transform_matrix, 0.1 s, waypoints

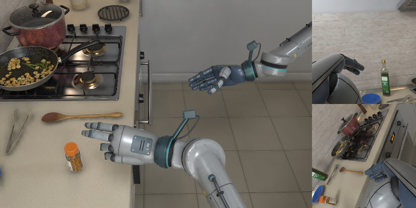R 559 43 217, 35 89 -28, 82 -44 -37, 93, tips 15 -10 122, 21 103 119, 4 105 123, -13 105 119, -28 102 98. L 601 397 288, 79 -12 -60, -52 -64 -57, 93, tips 15 10 122, 24 -103 119, 6 -105 123, -9 -32 78, -18 -33 71. Camera 255 702 810, 42 -59 -69, -81 -59 1
right matrix: 0.452 0.819 0.352 0.559 0.096 -0.438 0.894 0.043 0.887 -0.371 -0.277 0.217; gripper: 0.093; thumb: 0.015 -0.010 0.122; index: 0.021 0.103 0.119; middle: 0.004 0.105 0.123; ring: -0.013 0.105 0.119; little: -0.028 0.102 0.098
left matrix: 0.313 -0.522 0.793 0.601 -0.760 -0.639 -0.120 0.397 0.569 -0.565 -0.597 0.288; gripper: 0.093; thumb: 0.015 0.010 0.122; index: 0.024 -0.103 0.119; middle: 0.006 -0.105 0.123; ring: -0.009 -0.032 0.078; little: -0.018 -0.033 0.071

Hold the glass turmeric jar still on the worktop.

right matrix: 0.349 0.880 0.322 0.598 0.185 -0.401 0.897 0.108 0.919 -0.253 -0.303 0.171
left matrix: 0.373 -0.644 0.669 0.662 -0.827 -0.557 -0.076 0.394 0.421 -0.525 -0.740 0.251; index: 0.023 -0.103 0.119; middle: 0.005 -0.105 0.123; ring: -0.009 -0.032 0.079
